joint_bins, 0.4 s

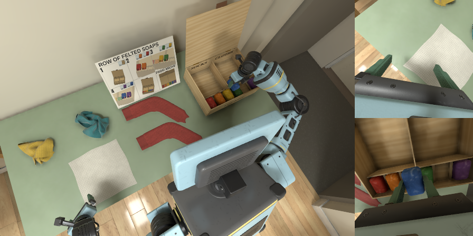R joints 130 66 -80 96 95 -107 31, 499 -420 982, -1 0 -100, 0 -100 0, 46. L joints 143 123 -92 139 -107 87 -136, 306 545 937, 44 25 -86, 50 -86 0, 110. Torso joints 341. Base. Camera 268 181 1868, 21 -23 -95, -49 -87 10

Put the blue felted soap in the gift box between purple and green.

131 157 116 114 120 133 88 101 128 128 128 128 128 128 128 255 128 128 128 128
